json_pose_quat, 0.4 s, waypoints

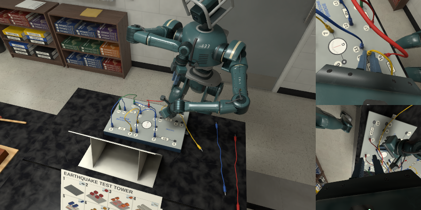R 324 -4 1081, 14 -14 -98, 68 73 0, 26. L 427 -11 890, -16 -59 -79, -97 26 0, 11. Base. Camera 1158 446 1883, -57 -38 -73, -58 82 2
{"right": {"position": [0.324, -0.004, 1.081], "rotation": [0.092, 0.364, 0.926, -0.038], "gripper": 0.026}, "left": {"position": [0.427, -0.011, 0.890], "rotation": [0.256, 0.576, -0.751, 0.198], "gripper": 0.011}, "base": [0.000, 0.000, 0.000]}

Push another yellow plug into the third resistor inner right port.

{"left": {"position": [0.431, -0.010, 0.884], "rotation": [0.256, 0.576, -0.751, 0.197], "gripper": 0.000}}
